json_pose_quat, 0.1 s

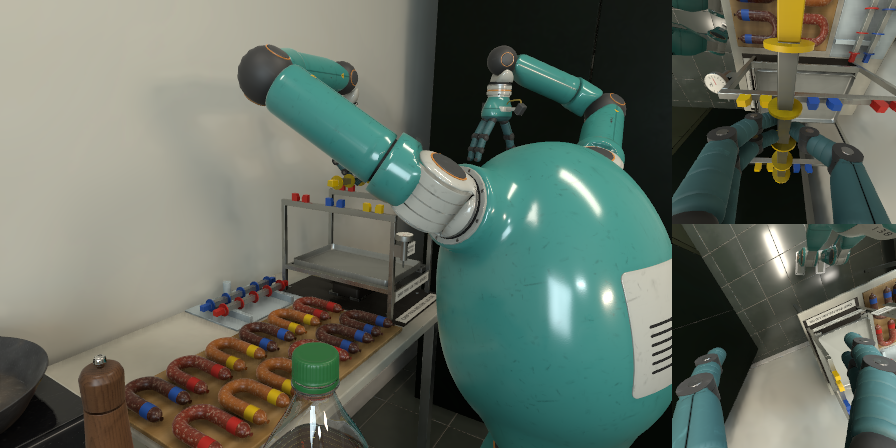R 330 -278 402, 0 0 -100, 0 100 0, 126, tips 0 -75 146, 12 74 147, -12 74 147. L 439 91 354, 12 -28 -95, 93 37 1, 8, tips 0 13 145, 12 -12 146, -12 -12 147. Base. Camera -476 757 504, 81 -54 -23, -55 -83 1
{"right": {"position": [0.330, -0.278, 0.402], "rotation": [0.000, 0.001, 1.000, 0.000], "gripper": 0.126, "thumb": [0.000, -0.075, 0.146], "index": [0.012, 0.074, 0.147], "middle": [-0.012, 0.074, 0.147]}, "left": {"position": [0.439, 0.091, 0.354], "rotation": [0.129, 0.554, 0.818, -0.082], "gripper": 0.008, "thumb": [0.000, 0.013, 0.145], "index": [0.012, -0.012, 0.146], "middle": [-0.012, -0.012, 0.147]}, "base": [0.000, 0.000, 0.000]}

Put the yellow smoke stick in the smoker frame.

{"right": {"position": [0.329, -0.279, 0.402], "rotation": [0.001, 0.001, 1.000, 0.001]}, "left": {"position": [0.436, 0.038, 0.347], "rotation": [0.135, 0.554, 0.817, -0.082], "gripper": 0.000, "thumb": [0.000, -0.007, 0.135], "index": [0.012, 0.003, 0.140], "middle": [-0.012, 0.004, 0.139]}}
